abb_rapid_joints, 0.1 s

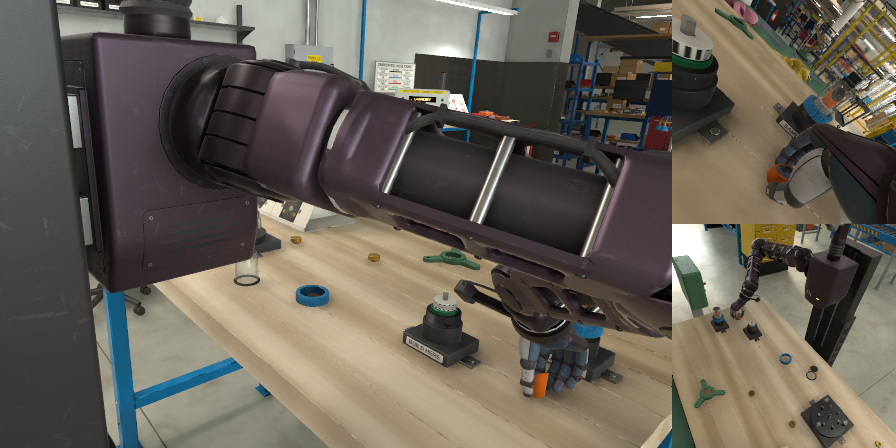R joints 68 79 -100 127 28 -51 73, 408 -272 15, 0 0 -100, 100 1 0, 21, tips 13 21 105, 18 55 106, 3 55 105, -11 51 102, -23 55 92. Torso joints 688. Base. Camera -154 -488 380, 65 70 -29, 74 -67 4
MoveAbsJ [67.5,79.0,-99.5,127.3,27.9,-50.6,73.1], vmax, fine, tool0;
g_MoveTo 20.7;
Set_thumb [12.7,21.3,104.7];
Set_index [17.7,54.6,105.8];
Set_middle [3.4,54.6,105.5];
Set_ring [-10.5,50.9,102.2];
Set_little [-23.4,54.9,91.7];
Set_torso [687.8];
Set_base [0.0,0.0,0.0];

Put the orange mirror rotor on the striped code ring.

g_MoveTo 3.4;
Set_thumb [13.7,32.6,101.7];
Set_index [17.7,49.5,103.8];
Set_middle [3.3,52.5,104.4];
Set_ring [-10.5,49.4,102.4];
Set_little [-23.2,51.9,91.7];
Set_base [-0.1,0.0,0.0];
